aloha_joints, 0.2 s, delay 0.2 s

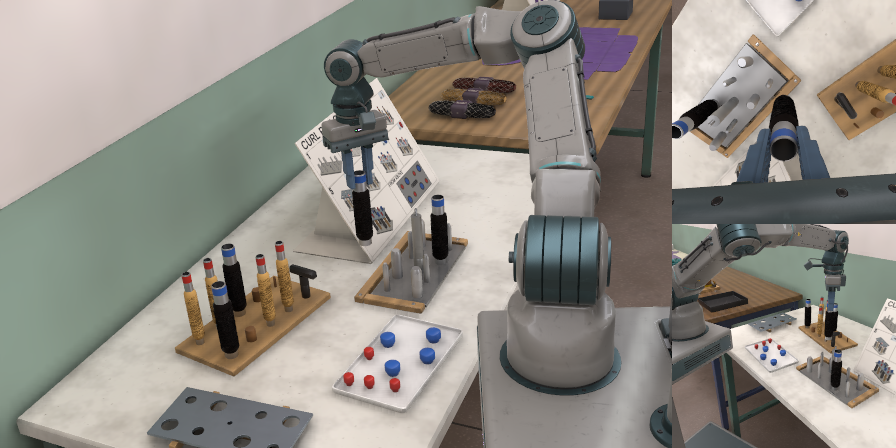R joints -81 -56 -103 92 -56 78 47, 374 -440 251, 0 0 -100, 88 47 0, 24. Torso joints 572. Base. Camera 194 993 906, 14 -88 -46, -99 -11 -10
[-1.414, -0.985, -1.796, 1.604, -0.976, 1.366, 0.824, 0.22, 0.572, 0.000, 0.000, 0.000]

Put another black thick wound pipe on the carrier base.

[-1.322, -1.036, -1.829, 1.597, -1.025, 1.339, 0.720, 0.17, 0.572, 0.000, 0.000, 0.000]
